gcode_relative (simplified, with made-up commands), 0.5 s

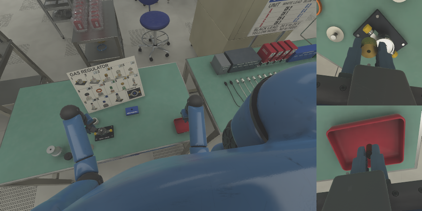R 342 -329 71, 0 0 -100, -17 -99 0, 11. L 496 236 105, 1 1 -100, 42 -91 0, 27. Base. Camera 91 -25 882, 45 -19 -87, -39 -92 0

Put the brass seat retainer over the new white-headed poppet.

T1 G91 G1 X0.0 Y0.0 Z0.0 A0.0 B0.0 C0.0 S0.0
T2 G91 G1 X-6.6 Y-38.5 Z3.1 A0.0 B0.1 C23.1 S0.7
